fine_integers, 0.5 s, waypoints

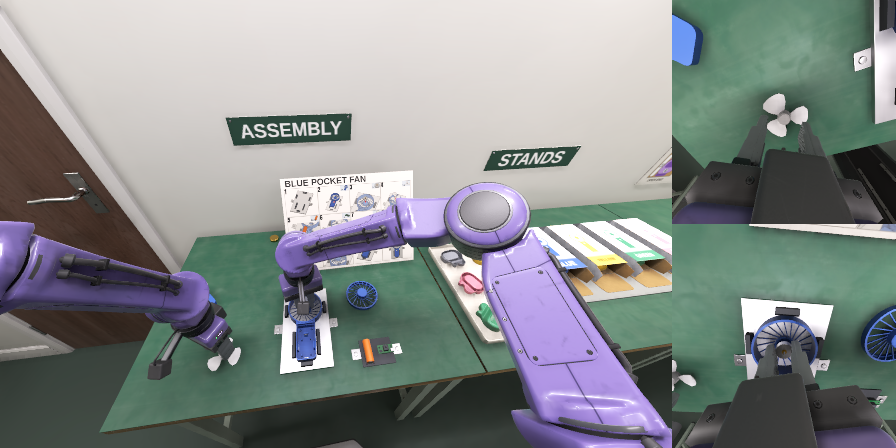R 468 20 40, 0 0 -100, 23 -97 0, 22. L 386 222 46, 0 0 -100, -53 -85 0, 45. Base. Camera 134 -13 597, 76 -12 -64, -15 -99 0
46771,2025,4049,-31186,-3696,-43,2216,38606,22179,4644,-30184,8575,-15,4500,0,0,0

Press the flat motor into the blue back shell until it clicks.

46639,1954,3184,-31190,-3688,-44,0,38607,22192,4642,-30188,8576,-16,4500,4,0,0
